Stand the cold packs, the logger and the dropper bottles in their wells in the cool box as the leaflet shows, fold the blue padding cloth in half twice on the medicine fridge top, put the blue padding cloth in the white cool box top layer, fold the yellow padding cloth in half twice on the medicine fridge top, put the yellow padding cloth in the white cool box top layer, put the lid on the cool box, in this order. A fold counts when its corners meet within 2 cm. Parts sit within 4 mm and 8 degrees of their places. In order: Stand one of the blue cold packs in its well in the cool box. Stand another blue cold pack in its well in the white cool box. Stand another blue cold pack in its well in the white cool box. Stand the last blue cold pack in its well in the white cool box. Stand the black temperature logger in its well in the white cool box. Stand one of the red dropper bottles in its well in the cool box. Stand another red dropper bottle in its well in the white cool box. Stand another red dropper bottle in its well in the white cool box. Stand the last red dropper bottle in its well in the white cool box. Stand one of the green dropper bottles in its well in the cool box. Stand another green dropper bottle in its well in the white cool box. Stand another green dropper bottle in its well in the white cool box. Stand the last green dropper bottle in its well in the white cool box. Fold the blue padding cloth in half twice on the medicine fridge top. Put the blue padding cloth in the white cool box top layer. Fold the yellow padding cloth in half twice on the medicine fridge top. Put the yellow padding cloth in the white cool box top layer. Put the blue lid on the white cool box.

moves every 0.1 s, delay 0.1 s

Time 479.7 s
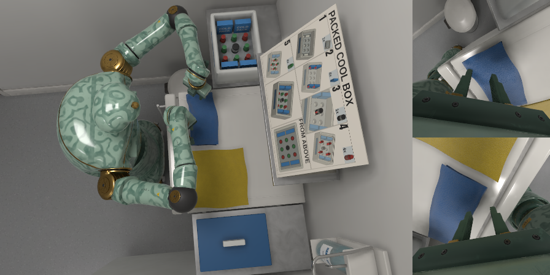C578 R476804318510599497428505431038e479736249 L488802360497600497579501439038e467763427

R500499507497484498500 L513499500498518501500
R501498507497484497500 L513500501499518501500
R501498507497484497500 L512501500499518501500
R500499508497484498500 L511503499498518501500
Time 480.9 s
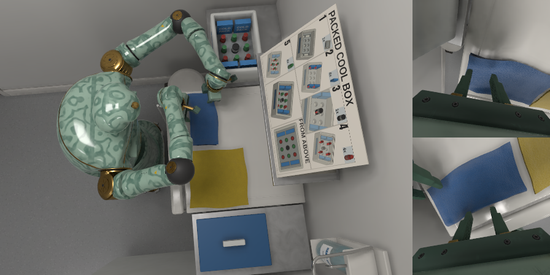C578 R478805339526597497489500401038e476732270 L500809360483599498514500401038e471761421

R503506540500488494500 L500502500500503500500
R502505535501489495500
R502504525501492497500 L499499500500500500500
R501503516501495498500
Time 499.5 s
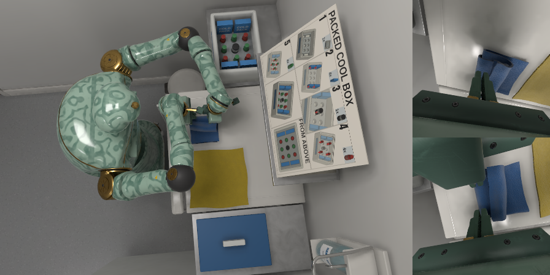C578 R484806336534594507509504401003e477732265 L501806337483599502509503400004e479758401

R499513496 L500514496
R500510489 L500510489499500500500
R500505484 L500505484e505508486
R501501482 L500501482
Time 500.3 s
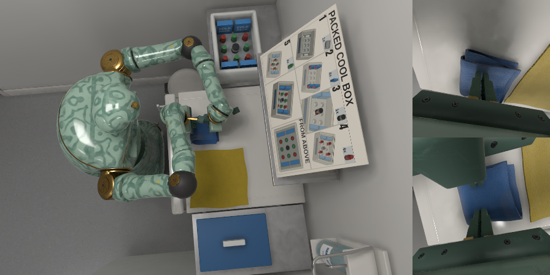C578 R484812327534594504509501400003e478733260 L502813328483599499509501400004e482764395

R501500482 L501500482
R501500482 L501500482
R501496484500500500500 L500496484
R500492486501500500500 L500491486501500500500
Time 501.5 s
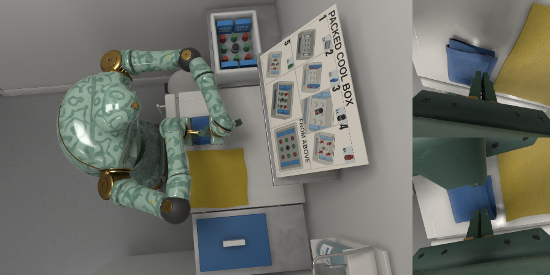C578 R486803315533594510510507401003e474731240 L503803316483598505509507401004e481755377

hold
hold
R499498490500502500506 L499498502500504499505
R500497478501504501508 L500498505499508499508
R501495465501506502500 L501497508499511499500
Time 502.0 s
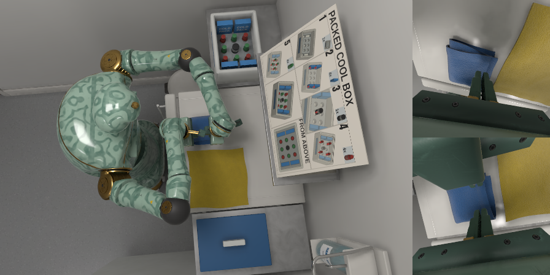C578 R486803315534594510509507401003e473731239 L503803316483598505509507401004e481755377

R502495457501507502500 L501497510499514500504
R504494453501508502500 L500497509498515500500
R505495454500509502504 L499498507498516499505
R506496462500512502500 L499500505498516499500
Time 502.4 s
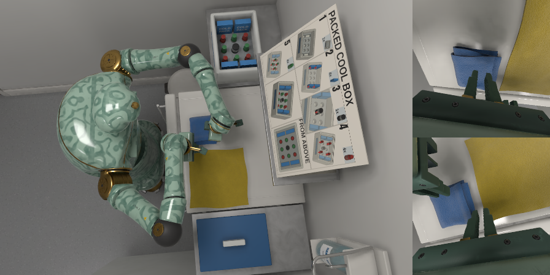C578 R487801297532594509499510400011e466734221 L503802320485599506488505401016e481753381

R506498470501515503503 L499501504498516499504
R508499477502517504500 L498502503498516499500
R508499480502517504500 L498502501499515499504
R508499482501517504500 L498502501499515499500
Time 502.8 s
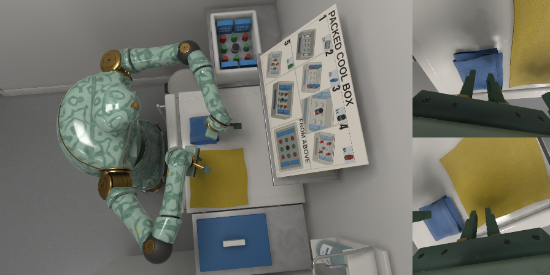C578 R490800283529596505479511403018e460738210 L503803321489599507465502406025e481752383

R509499482501518503504e495500496 L498501501498516499504
R509500483502518504500e495501495 L498501501498516500500
R509500484502517504503 L498502501498516500504
R509501483502517504500 L497502501498515499500
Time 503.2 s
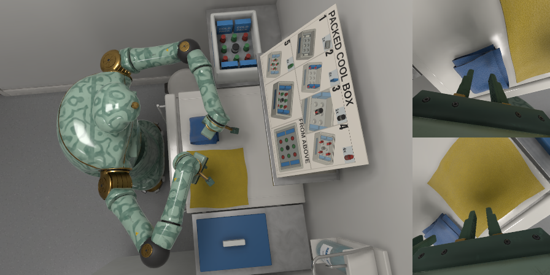C578 R494800277525597501457512410022e457739207 L502803322491599507447501415033e480752384

R509501484502517503500 L497502501498515499505
R509500484502517503500 L498502501498516499500
R509500483501517504504 L498502501498516499504
R509500484501517504500 L498502501498516499500
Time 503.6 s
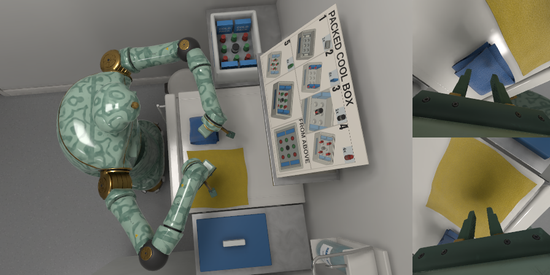C578 R498800270519598499436511424025e456741205 L502805322494600506429500429042e480752386

R509500484502517503503 L497502501498515499504
R509500484502517503500 L498502501498515499500
R510500484502517504500 L498502500498516500504
R510500484502517504500 L498502501499516500500
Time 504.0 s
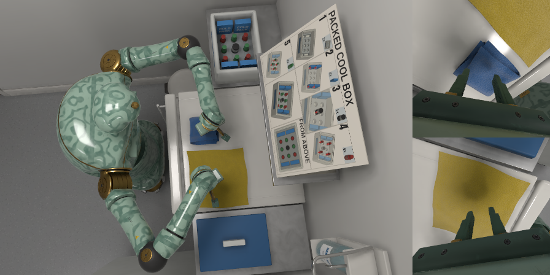C578 R503800262512599498416509446032e456743203 L501806322497600504413500450050e480752388

R509500484502518503500e501509496 L497502501499516499500
R508500484502517503500e502509497 L497502501498515499500e501504505
R509500485502517504503 L498502500498515499500
R509500486501515504500 L498502501498514499500
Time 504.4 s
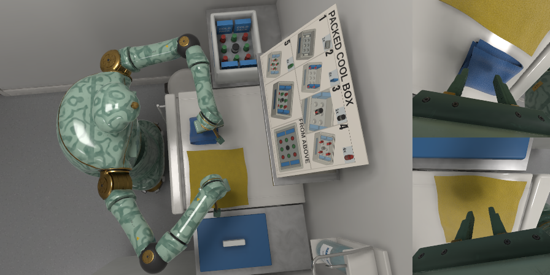C578 R507800256506600499405505469032e456746202 L500807322499600503404500472054e480752390

R507500488501513503500 L498501500498511499500
R504499491501510501500 L498501500499508500500
R503499494501507501500 L499500500500506500500
L499500500500503500500
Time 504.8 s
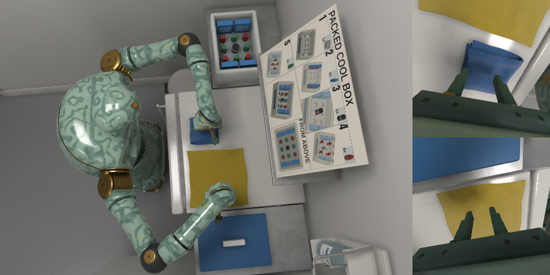C578 R510801251500600500401501488035e456747202 L499808322500600500401500488054e480753391

hold
hold
hold
L499506500500500500510
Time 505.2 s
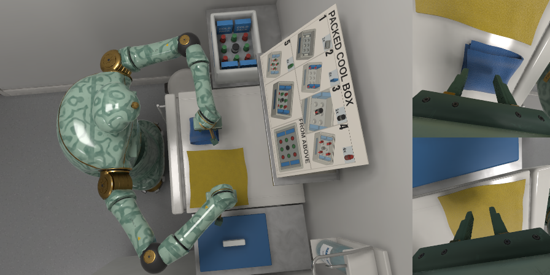C578 R511800250500600501400500491035e456747202 L499808322500600500400500491054e480753391

L498512500
L497516501499500500500
L497515501499499500500
L497509500
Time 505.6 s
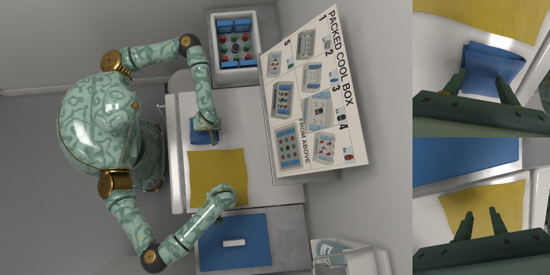C578 R511800250500600501400500491035e456747202 L499812322500600500400500491064e481756392

hold
hold
hold
L500500500
L500501500
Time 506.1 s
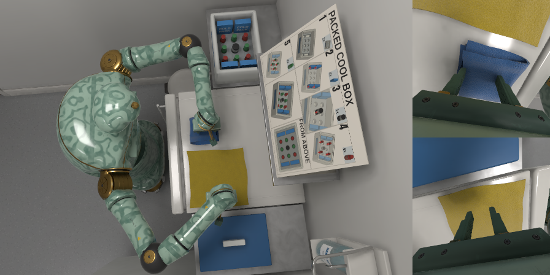C578 R511800250500600501400500491035e456747202 L498815322500600500400500490064e481757392

L500502500
L499503500
L499503500
L499503500
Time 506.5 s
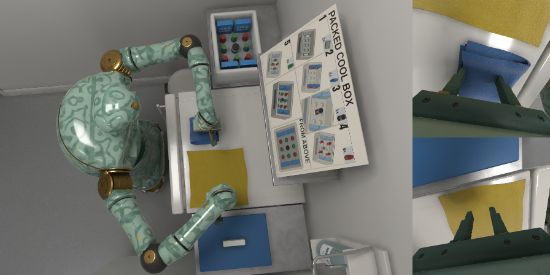C578 R511800250500600501400500491035e456747202 L498816322500600500400500490064e481758392

L500503500
hold
L499501500
L499501500
L499502500
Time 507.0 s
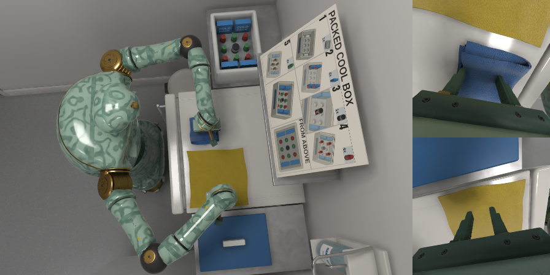C578 R511800250500600501400500491035e456747202 L498817322500600500400500490064e481758392

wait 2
L500502501
hold
L499502500
L499502500500500500493
hold
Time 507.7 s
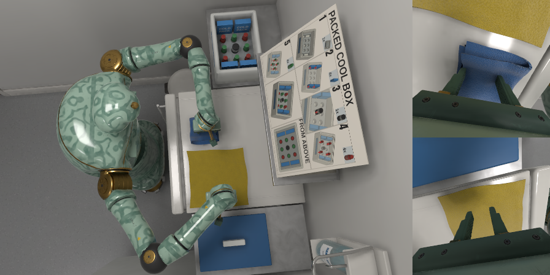C578 R511800250500600501400500491035e456747202 L498817322500600500400500490064e481759392

hold
hold
L500502500500500500496
L500503500
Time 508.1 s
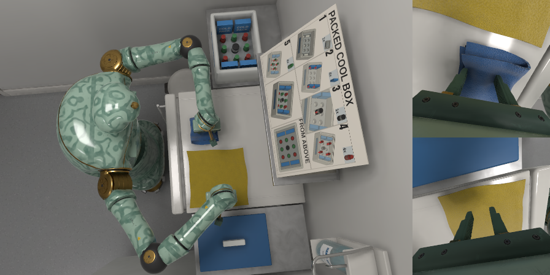C578 R511800250500600501400500491035e456747202 L498817322500600499400500490057e481759392

L499502500500500500494
hold
L500502501500500500494
hold
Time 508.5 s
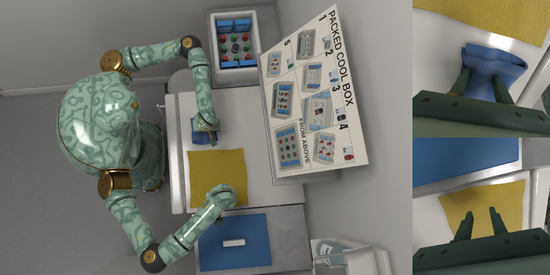C578 R511800250500600501400500491035e456747202 L498817322500600499400500490048e481759392

L499503501500500500495
hold
L499502500501500500494
hold
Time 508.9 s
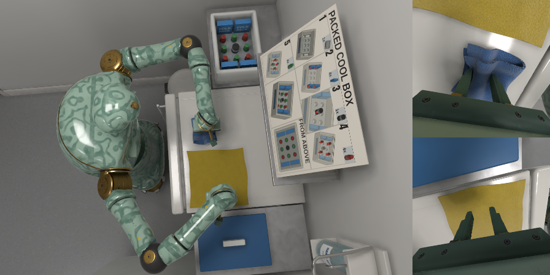C578 R511800250500600501400500491035e456747202 L498818322500600499400500491038e481759393

L500503500500500500493
hold
L500502501500500500493
R500500500
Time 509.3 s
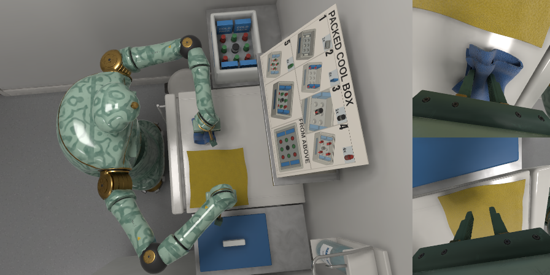C578 R511800250500600501400500491035e456747202 L498817322500600499400500490029e481759392

L500503500500500500492
hold
L499502500500500500490
L499502500500500500490
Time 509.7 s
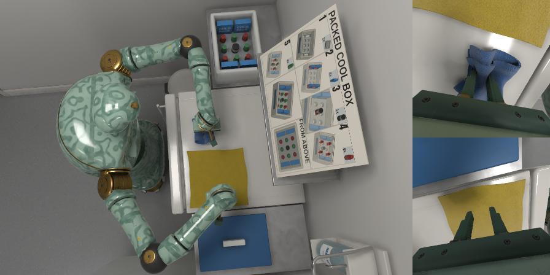C578 R511800250500600501400500491035e456747202 L498817322500600499400500491022e481759392

L499503501500500500490
L499503501500500500490
L500502500501500500490
hold
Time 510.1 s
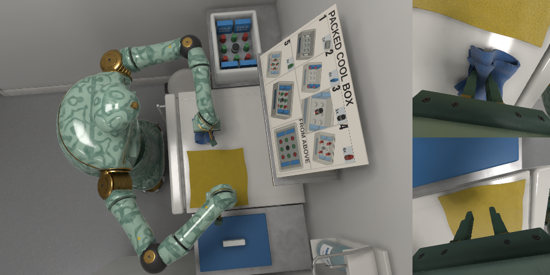C578 R511800250500600501400500491035e456747202 L498817322500600499400500491019e481759393

hold
L499503501
hold
hold
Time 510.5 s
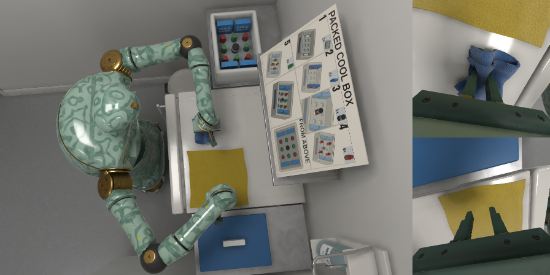C578 R511800250500600501400500491035e456747202 L498817322500600500400500491019e481759392

L500495501
L500490502500500501500
L499483502
L499476503
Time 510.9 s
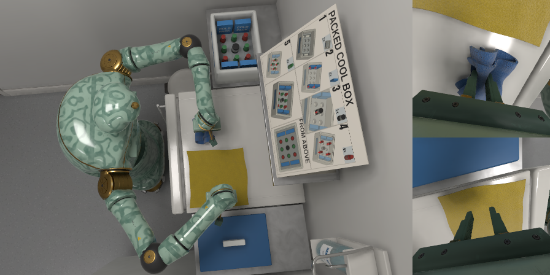C578 R511801250500600501400500491035e456747202 L498815323500600500400500491018e481757392

L499473504
L499473506
L499475509
L500476512500500499500
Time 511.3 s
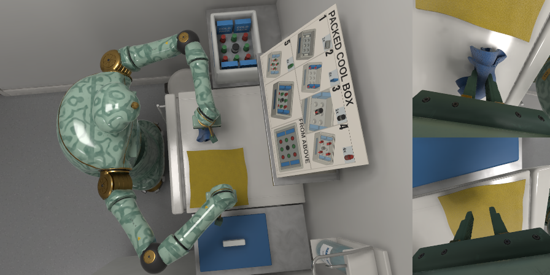C578 R511800250500600501400500491035e456747202 L498805324500600500400500491018e479751394

L499478516
L499480519501500499500
L499482520501500498500
L499483520
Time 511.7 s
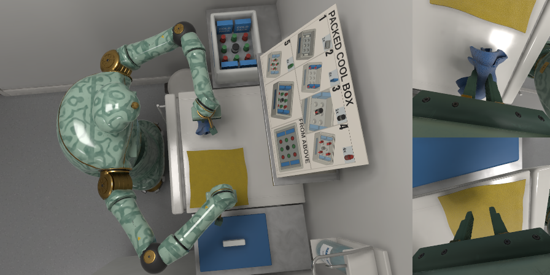C578 R511800250500600501400500491035e456747202 L498796331501600500400501491018e476745399

L499484518500500499500
L500486516500500499500
L500490512
L499493508500500499500
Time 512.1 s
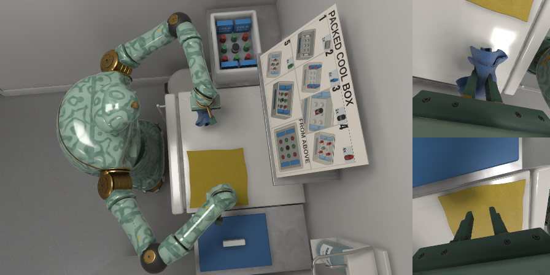C578 R511800250500600501400500491035e456747202 L498789338504600500401504491018e472742406

hold
L499498501
hold
hold
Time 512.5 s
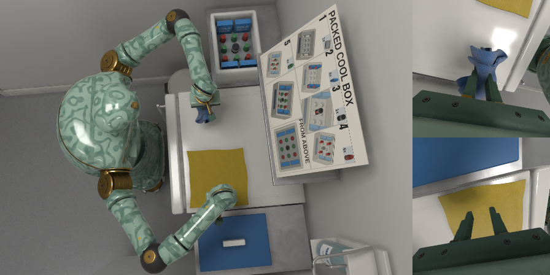C578 R511801250500600501400500491035e456747202 L498787340504600500401504491018e471741407

L500495508
L500491517501500499500
L499485526
L498482531500500498500
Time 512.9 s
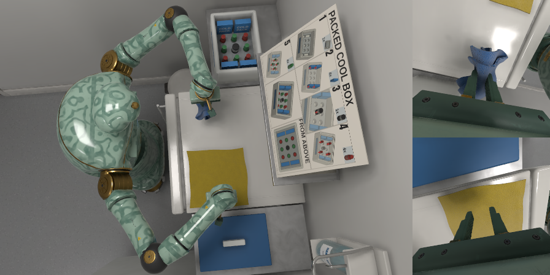C578 R511801250500600501400500491035e456747202 L498785345505600500401505491018e469740410

L498480534
L499480535501500498500
L500480534
L500481534501500498500
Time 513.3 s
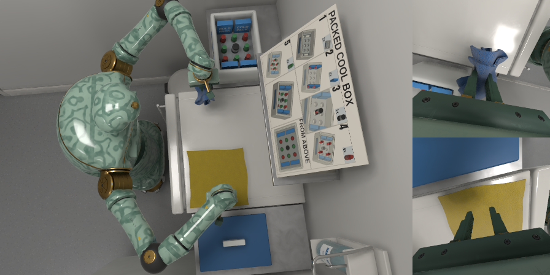C578 R511801250500600501400500491035e456747202 L497777359508600500401508491018e461737420

L501482535
L503483536501500498500
L507486536
L509488536501500498500
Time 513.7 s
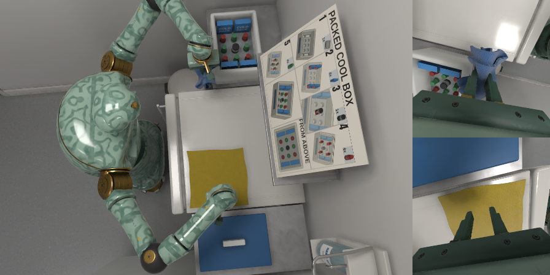C578 R511801250500600501400500491035e456747202 L498771372510600501401510491018e452735429

L512490536
L514492536500500498500
L517495536500500497500
L518497535
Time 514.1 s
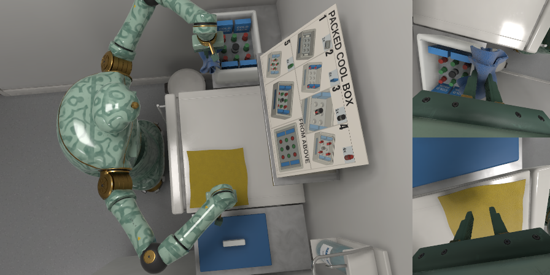C578 R511801250500600501400500491035e456747202 L503766390512599501401512491017e446735434

L519498534501499498500
L519499534501499497500
L520499534501500497500
L519501534
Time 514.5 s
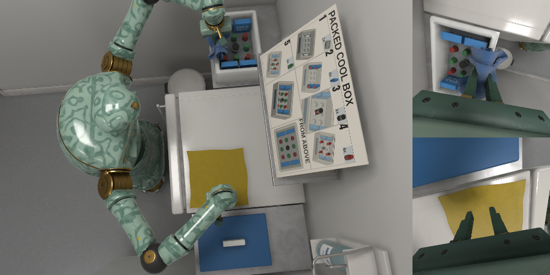C578 R511801250500600501400500491035e456747202 L511766405515599502402515490017e444736437

L517511528501500498500
L514522521
L509527512500500498500
L504527505
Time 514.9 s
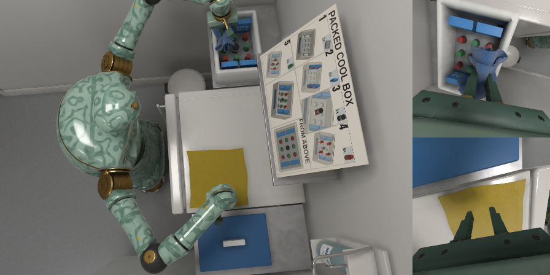C578 R511801250500600501400500491035e456747202 L518772416516599502402517491017e445739439

L501521501
L500514500
L500506499
hold
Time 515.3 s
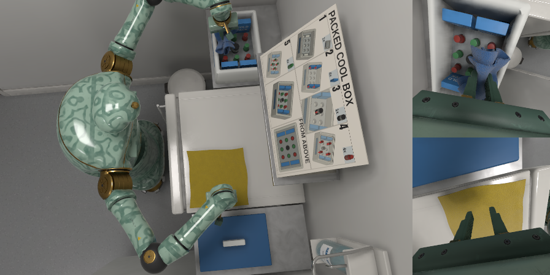C578 R511801250500600501400500491035e456747202 L518781416517598502402517491017e445745442

hold
L499500500
hold
L499502500
L500505500500500499500
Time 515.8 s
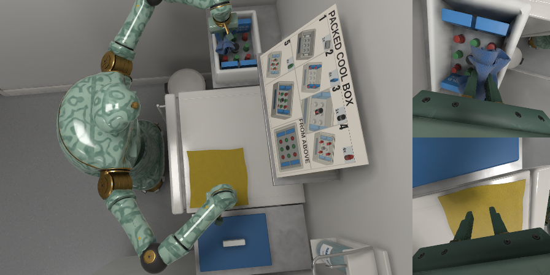C578 R511801250500600501400500491035e456747202 L519781416517598502402517491017e445745442

L502509500500500498500
L504512501500500498500
L507512501500500496500
L511510501500500494500
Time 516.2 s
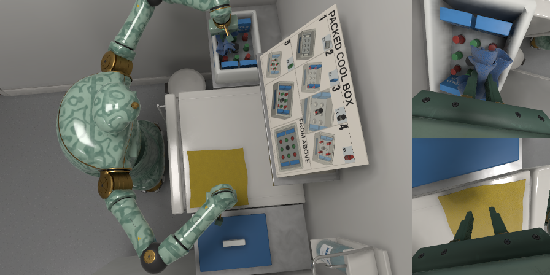C578 R511801250500600501400500491035e456747202 L519784416519598502402519491017e445747443

L513507501500500493500
L515506501501500493500
L516505501501500492500
L516505501501500491500
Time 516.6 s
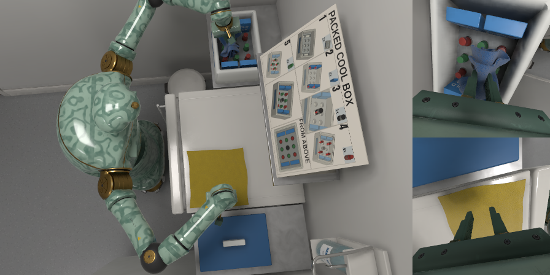C578 R511801250500600500400500491035e456747202 L524788417526597502404526491017e445750443

L514504501500500492500
L513503501500500493500
L510501501500500494500
L507501501500500495500
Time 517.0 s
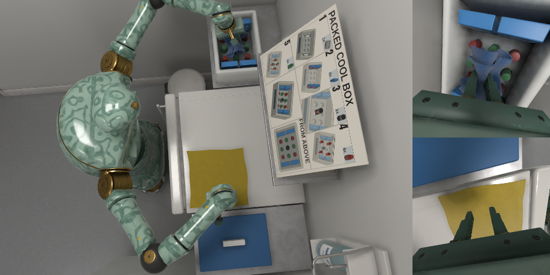C578 R511800250500600500400500491035e456747202 L531790418537593503407537491017e446753444

hold
L501499500
hold
hold
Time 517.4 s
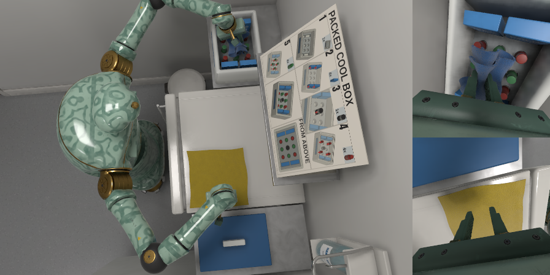C578 R511800250500600501400500491035e456747202 L533791418540591503409540491017e446754444

L502500500501500499500
L505501500
L507504500500501502500
L507506500500501504500
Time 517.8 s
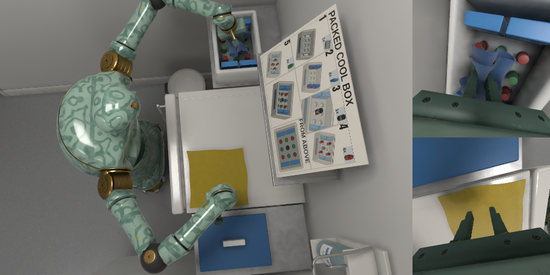C578 R511800250500600500400500491035e456747202 L534791418541591504409541491017e447754444

L503508500500500506500
L500508500500500508500
L498507500500500507500
L498505499500500505500
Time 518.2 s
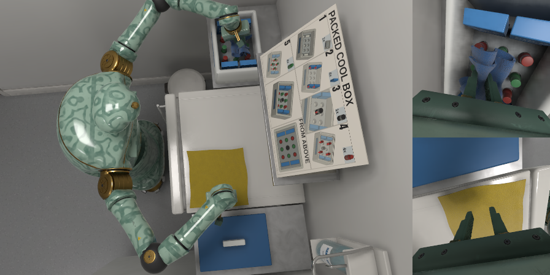C578 R511801250500600500400500491035e456747202 L536794418534594504406534492017e452753440

hold
hold
hold
L499502501499500507500
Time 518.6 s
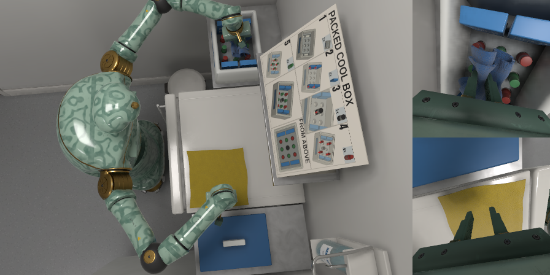C578 R511801250500600501400500491035e456747202 L536796418529596503405529492017e453753439

L499504501498500514500
L500504500498499516500
L499503499499499515510
L499502500499500510509
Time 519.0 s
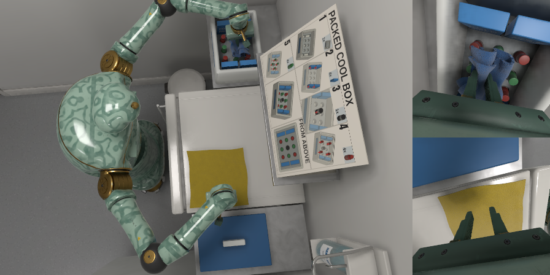C578 R511801250500600500400500491035e456747202 L536796418517599501402517491017e459751433

L499501500499500505511
L498500500500500502500
L498500500500500501514
L498500500
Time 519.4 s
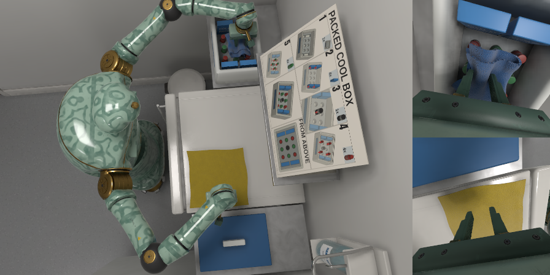C578 R511801250500600500400500491035e456747202 L536797418505600500401505490034e462750429

L498500500500500500508
hold
L498500500501500500508
hold
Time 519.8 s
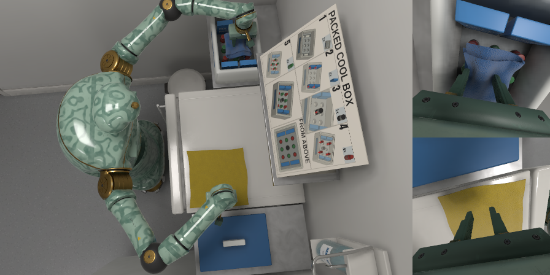C578 R511801250500600501400500491035e456747202 L535797418504600500401504490050e462750429

L498500500500500500508
hold
L498499500
L499498500
